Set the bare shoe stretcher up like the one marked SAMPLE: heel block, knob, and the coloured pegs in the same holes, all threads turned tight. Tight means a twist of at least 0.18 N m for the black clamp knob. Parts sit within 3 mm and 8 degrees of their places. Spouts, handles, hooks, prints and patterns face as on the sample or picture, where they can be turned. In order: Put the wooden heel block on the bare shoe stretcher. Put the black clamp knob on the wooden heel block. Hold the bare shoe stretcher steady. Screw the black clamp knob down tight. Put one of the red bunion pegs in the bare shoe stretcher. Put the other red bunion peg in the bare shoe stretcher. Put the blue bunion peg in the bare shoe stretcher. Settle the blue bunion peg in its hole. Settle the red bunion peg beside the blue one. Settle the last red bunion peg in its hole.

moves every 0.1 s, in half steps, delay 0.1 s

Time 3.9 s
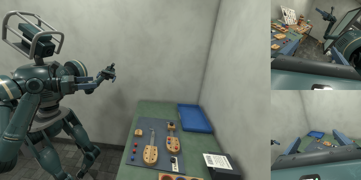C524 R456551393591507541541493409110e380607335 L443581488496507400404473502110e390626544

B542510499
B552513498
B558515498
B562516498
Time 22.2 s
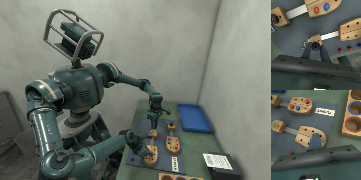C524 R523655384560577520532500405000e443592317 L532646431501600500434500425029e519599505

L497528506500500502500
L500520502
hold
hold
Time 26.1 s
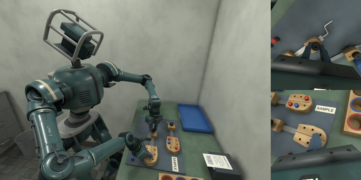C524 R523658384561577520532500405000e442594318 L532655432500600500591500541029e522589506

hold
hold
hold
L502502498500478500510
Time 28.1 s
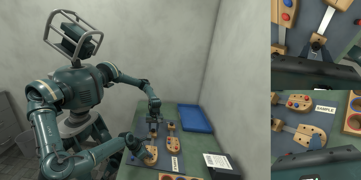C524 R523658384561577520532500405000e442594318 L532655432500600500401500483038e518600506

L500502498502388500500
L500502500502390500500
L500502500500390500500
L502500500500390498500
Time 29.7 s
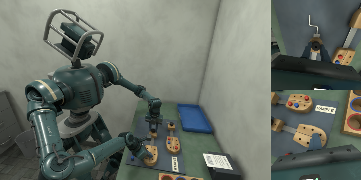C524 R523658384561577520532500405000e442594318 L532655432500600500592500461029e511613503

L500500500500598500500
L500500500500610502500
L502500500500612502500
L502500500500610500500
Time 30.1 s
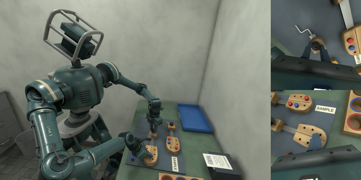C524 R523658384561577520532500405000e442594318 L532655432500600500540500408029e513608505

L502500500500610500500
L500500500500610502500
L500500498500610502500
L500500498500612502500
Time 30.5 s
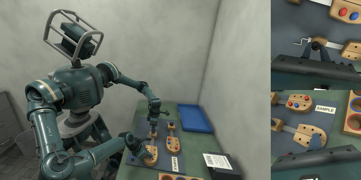C524 R523658384561577520532500405000e442594318 L532655432500600500461500408029e516604506

L500500498500612500500
L500500498500610500500
L500500498500612502500
L500500498500610502500
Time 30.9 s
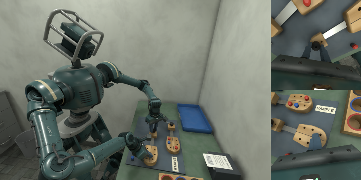C524 R523658384561577520532500405000e442594318 L532655432500600500406500465029e518600506

L500500498500610502500
L500500498500612502500
L500500498500610502500
L500500498500612502500
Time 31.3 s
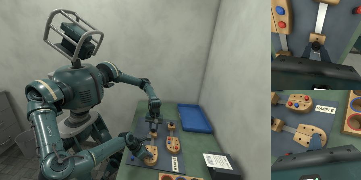C524 R523658384561577520532500405000e442594318 L532655432501600500406501535029e519598506

L500500498500612502500
L498500498500612502500
L498500498500612502500
L498500498502610502500
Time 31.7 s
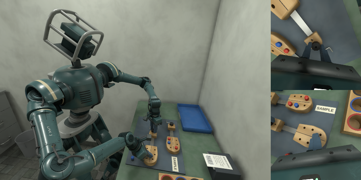C524 R523658384561577520532500405000e442594318 L532655432501600499471501596029e520594507

L500500498502610502500
L500500498502610502500
L500500500502610502500
L500500500502610502500
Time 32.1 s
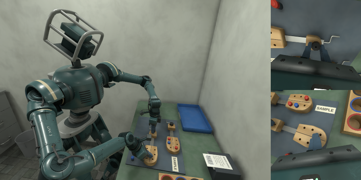C524 R523658384561577520532500405000e442594318 L532655432500600499549500587029e521591506

L500500500502608502500
L500500500500590500500
L502500500500564500500
L502500500502534500500
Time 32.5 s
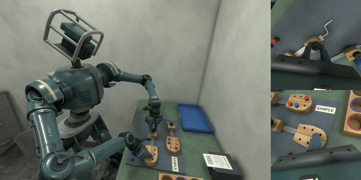C524 R523658384561577520532500405000e442594318 L532655432500600500592500540029e522590506

hold
hold
L500500500500478500510
L500500500500452500500
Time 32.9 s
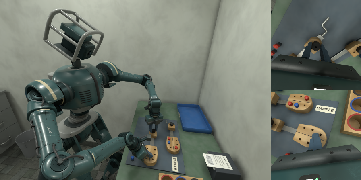C524 R523658384561577520532500405000e442594318 L532655432500600500593500537029e522589506

L500500500500422500500
L500500500500400500500
L500500500502390500500
L500502500502388500500
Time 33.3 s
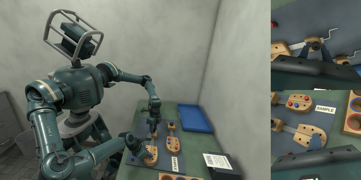C524 R523658384561577520532500405000e442594318 L532655432500600500556500583039e521591506

L502502500500388498500
L502502500500390498500
L502500500500388500500
L500500500500388500500e498506500
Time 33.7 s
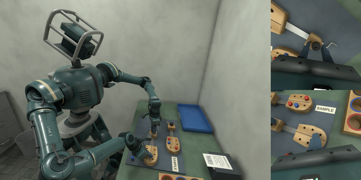C524 R523658384561577520532500405000e442594318 L532655432500600500477500597039e520594506

L500500500500388498500
L500500500500388500500
L500502500500390500500
L502502500500388500500
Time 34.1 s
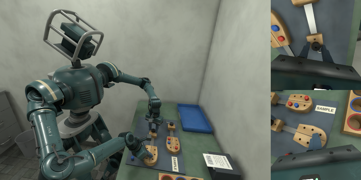C524 R523658384561577520532500405000e442595318 L532655432500600500409500541039e519597506

L500500500500390500500
L500500500500390498500
L500502500502388498500
L500500500500388500500
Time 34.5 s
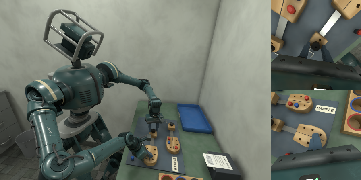C524 R523658384561577520532500405000e442595318 L532655432500600500408500461039e518600506

L500500500500390500500
L500500500500390500500
L502502498500390498500
L500502500502388500500
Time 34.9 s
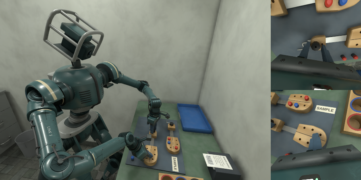C524 R523658384561577520532500405000e442594318 L532655432500600500465500406039e516604506

L500500500502390500500
L500500500500388500500
L500502500500390498500
L502500500500390498500
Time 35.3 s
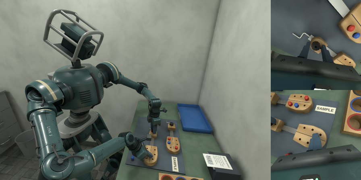C524 R523658384561577520532500405000e442595318 L532655432500600500544500410039e513608505

L500500498500388500500
L500502500500392500500
L500502500502412500500
L502500500502440500461
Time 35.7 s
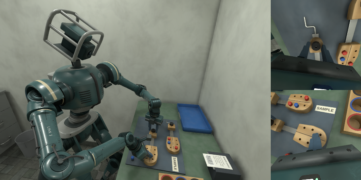C524 R523658384561577520532500405000e442595318 L532655432500600500593500464039e511613503

L502500500500488500500
L500500500500534500500
L500500500500574500500
L500500500500600500500
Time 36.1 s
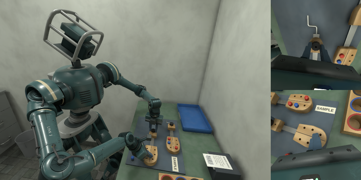C524 R523658384561577520532500405000e442594318 L532655432500600500586500450028e511612504

L500500500500610502500
L502500500500610502500
L502500500500612502500
L502500500500610502500
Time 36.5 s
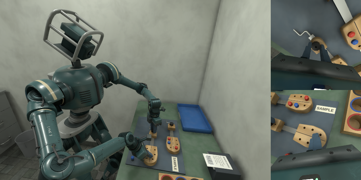C524 R523658384561577520532500405000e442595318 L532655432500600500523500403028e514607505

R500510500 L500500500500610502500
Re506496503 L500500498500610500500
L500500498500612502500
L500500498500612502500
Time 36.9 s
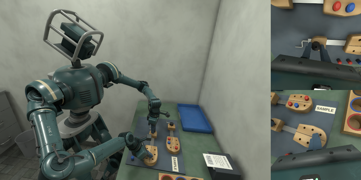C524 R523658384561577520532500405000e443594318 L532655432500600500445500417028e516603506

L500500498500612502500
L500500498498610502500
L500500498498610502500
L500500498500612502500
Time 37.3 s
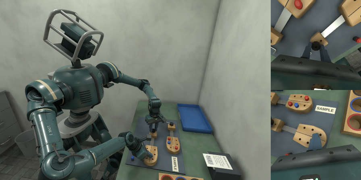C524 R523658384561577520532500405000e443594318 L532655432501600500404501473028e518600506

L500500498500610502500
L500500498500610502500
L500500498500612504500
L500500498500612504500
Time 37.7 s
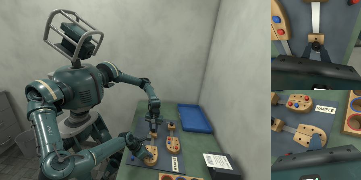C524 R523658384561577520532500405000e443594318 L532655432501600500415501552028e519597506

L498500498500610502500
L498500498500610502500
L500500498500612502500
L500500498500612502500
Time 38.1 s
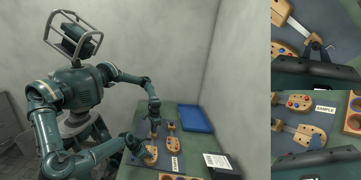C524 R523658384561577520532500405000e443594318 L532655432501600499489501599028e520593506

L500500498502612502500
L500500498502612502500
L500500500500610502500
L500500500500608500500
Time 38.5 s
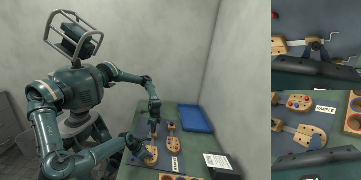C524 R523658384561577520532500405000e443594318 L532655432500600500565500576028e522591506

L500500500500588500500
L500500500500564500500
L500500500500536500500
hold
